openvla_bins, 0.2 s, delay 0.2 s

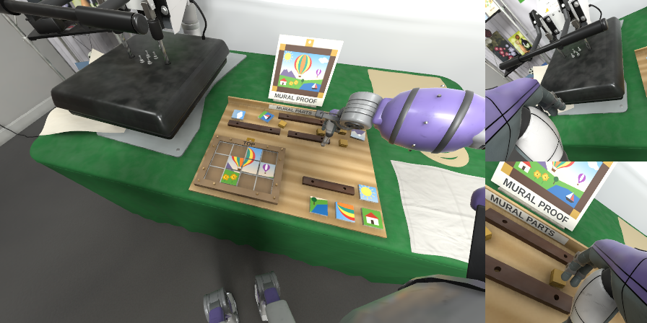R 299 -95 618, 0 55 83, 37 -78 51, 62, tips 15 8 124, 24 85 125, 6 86 126, -10 40 66. L -303 -39 159, 0 55 84, 28 81 -53, 96, tips 15 12 123, 21 -106 124, 4 -106 125, -13 -107 122. Base. Head -16 57. Camera 519, 0 -55 -84

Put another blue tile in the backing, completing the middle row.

168 119 135 127 130 132 166 128 128 128 128 128 128 128 128 128 128 128 128 128 128 128 128 128 128 255 128 128 128 128 128 128 128 128 128 128 128 128 128 128 128 128 128
